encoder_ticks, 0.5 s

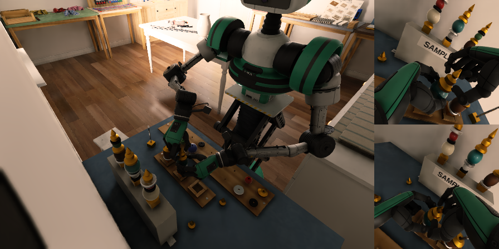R joints 51 30 -59 108 34 -71 57, 494 15 131, -3 25 -97, 98 21 2, 20, tips 16 22 107, 17 71 108, 7 43 72, -10 39 62, -22 39 57. L joints 3 25 -28 109 20 -21 80, 496 18 95, 31 -89 -33, -94 -33 1, 38, tips 15 -16 124, 24 -70 125, 6 -69 125, -10 -43 56, -22 -42 51. Torso joints 294. Base. Camera 797 381 702, -50 -56 -66, -75 66 1
2628,2389,1375,3281,2433,1241,2691,20,16,22,107,17,71,108,7,43,72,-10,39,62,-22,39,57,2083,2329,1732,3289,2276,1805,2954,38,15,-16,124,24,-70,125,6,-69,125,-10,-43,56,-22,-42,51,294,0,0,2048

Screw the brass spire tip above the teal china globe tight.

2744,2329,1386,2962,3044,1247,1759,20,17,22,107,17,71,108,6,43,74,-10,39,65,-21,39,59,2083,2330,1733,3291,2277,1805,2955,23,19,-48,116,21,-51,120,6,-56,121,-10,-43,56,-21,-41,52,294,0,0,2048
